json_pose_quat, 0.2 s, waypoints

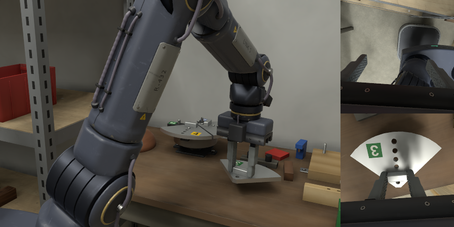R 360 -401 69, 0 0 -100, -30 -95 0, 36. L 230 266 251, 0 0 -100, 0 -100 0, 110. Base. Camera -397 -490 414, 91 31 -28, 33 -94 1
{"right": {"position": [0.360, -0.401, 0.069], "rotation": [0.001, -0.989, 0.151, 0.002], "gripper": 0.036}, "left": {"position": [0.230, 0.266, 0.251], "rotation": [0.000, -1.000, 0.000, 0.001], "gripper": 0.110}, "base": [0.000, 0.000, 0.000]}

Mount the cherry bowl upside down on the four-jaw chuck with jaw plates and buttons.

{"right": {"position": [0.384, -0.379, 0.108], "rotation": [0.001, -0.999, 0.032, 0.000], "gripper": 0.026}, "left": {"position": [0.230, 0.267, 0.250]}}
